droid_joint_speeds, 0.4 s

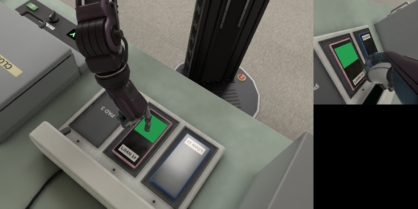R joints 88 74 -115 73 -59 41 98, 478 -467 112, 14 -33 -93, 52 83 -22, 0, tips 28 66 79, 24 93 102, 5 34 54, -9 31 49, -18 31 46. Torso joints 722. Camera 765 -455 644, -51 10 -85, 14 99 4

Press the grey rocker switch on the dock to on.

[0.14, 0.01, -0.06, 0.03, -0.44, 0.15, -0.18, 1.00, 0.000, 0.000, 0.000, 0.000, 0.000, 0.000, 0.000, 0.000, 0.000, 0.000, 0.000, 0.000, 0.000, 0.000, 0.000, 0.000]
